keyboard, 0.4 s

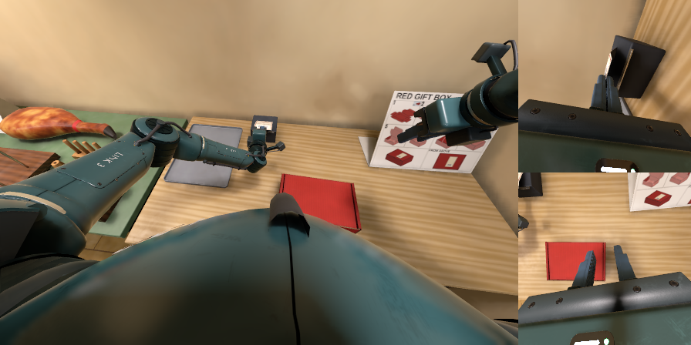R 337 261 283, 5 88 46, 100 -8 4, 31. L 13 488 568, 12 18 98, -2 98 -18, 0. Base. Head 7 55. Camera 605, 0 81 58, 100 0 0

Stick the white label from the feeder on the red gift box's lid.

L> d22 r55 s42 k2 e2
